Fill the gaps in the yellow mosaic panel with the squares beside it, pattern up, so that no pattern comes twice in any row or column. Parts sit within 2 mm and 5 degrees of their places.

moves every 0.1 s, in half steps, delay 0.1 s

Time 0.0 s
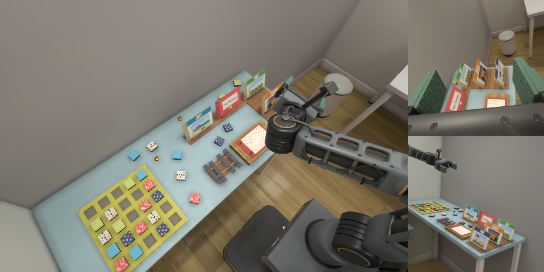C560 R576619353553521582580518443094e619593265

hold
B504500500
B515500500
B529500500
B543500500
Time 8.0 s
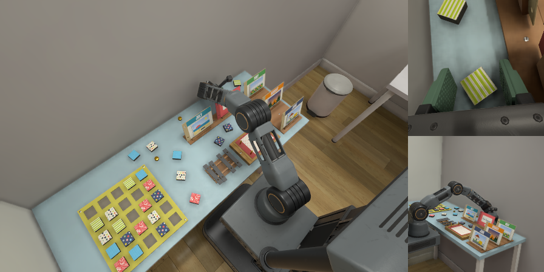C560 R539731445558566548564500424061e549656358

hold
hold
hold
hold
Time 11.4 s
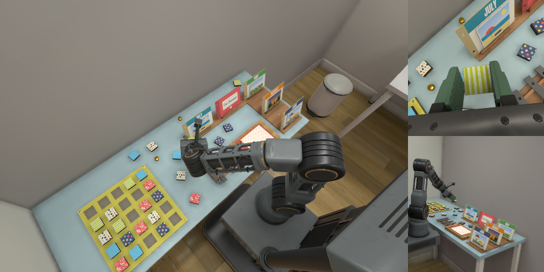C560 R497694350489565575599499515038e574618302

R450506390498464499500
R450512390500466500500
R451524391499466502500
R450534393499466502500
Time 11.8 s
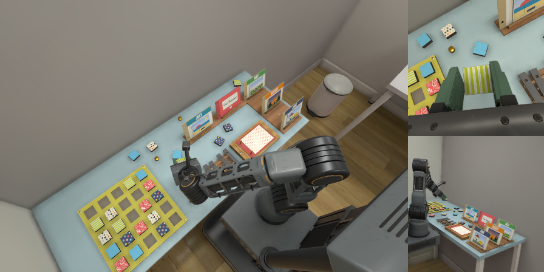C560 R487695327471565570592499539038e574618300

R452546397498466499500
R455556400500468500500
R458566405500470500500
R462572415500474500500
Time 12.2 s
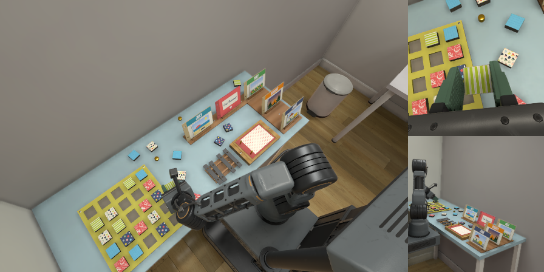C560 R478705306456565562581499559038e566620295

R471574436497480501500
R481570460497486501500
R492560480
R496548492
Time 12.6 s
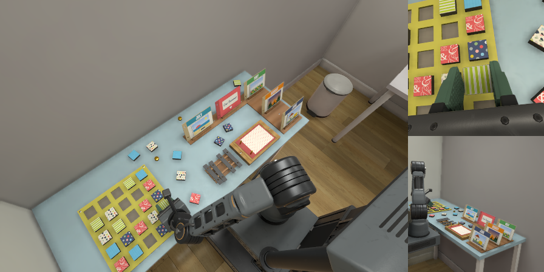C560 R473719295448565555573500569038e555625289

R498532499
R500520500
R500510500
hold
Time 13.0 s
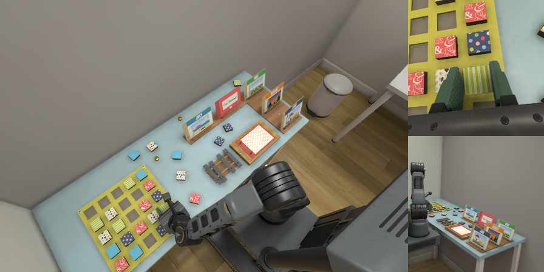C560 R473725294448566555573500569038e550628286

hold
hold
R501502506
R500504510500502500500
R499508512
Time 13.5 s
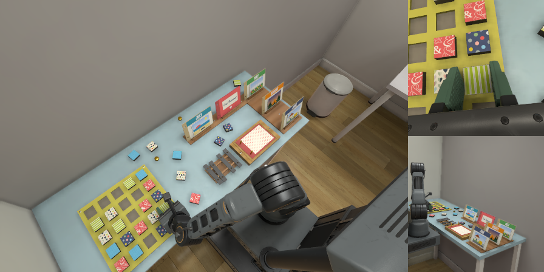C560 R473726295448566555573500569038e549628286

R499512509500502500500
R501514506
R502514501
R500512500
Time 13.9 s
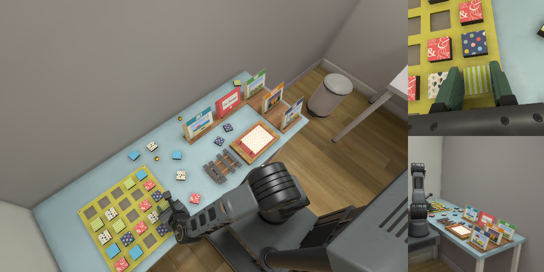C560 R473728297449566556574500568038e548629287

R500508500
R500504500
hold
hold
R500500500500500500510
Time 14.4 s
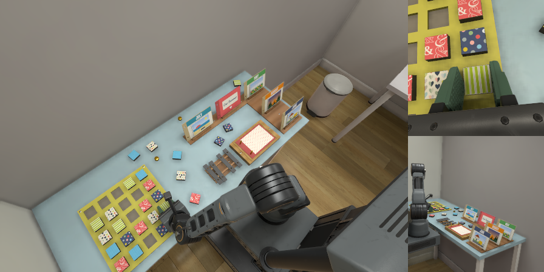C560 R473730297449566556574500568038e546630286

hold
hold
hold
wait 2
R500500500
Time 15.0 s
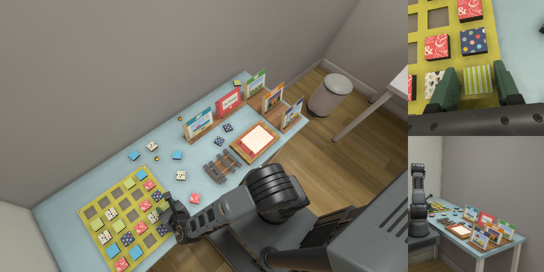C560 R473730297449566556574500568048e546630286

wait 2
R500490500
R499478502500500500508
R496462512
R491454528502500501500
R482458553503498502500
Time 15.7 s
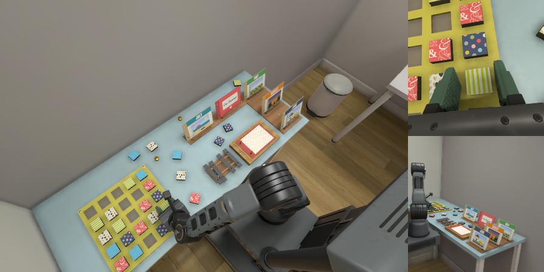C560 R473727297449566556574500568048e549628287

R474470577
R466484595503496502500
R460492606504496505500
R461498609504496505500
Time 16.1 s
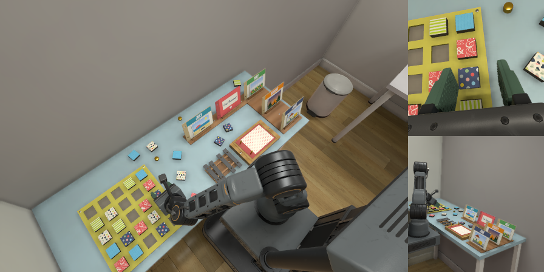C560 R467719312447564556572499569056e551626294

R461500609504496505500
R461500609505496503500
R460500611505496503500
R461504609504496505500
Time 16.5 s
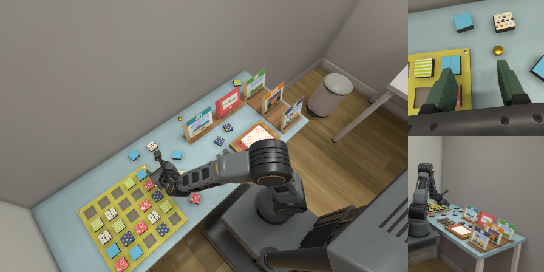C560 R459719334444561556570500571056e546628303

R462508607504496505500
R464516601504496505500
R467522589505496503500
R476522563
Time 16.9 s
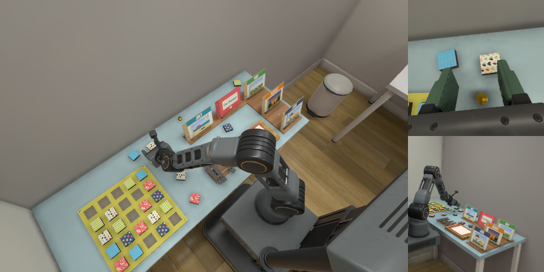C560 R451721357440558556568500573056e540633313

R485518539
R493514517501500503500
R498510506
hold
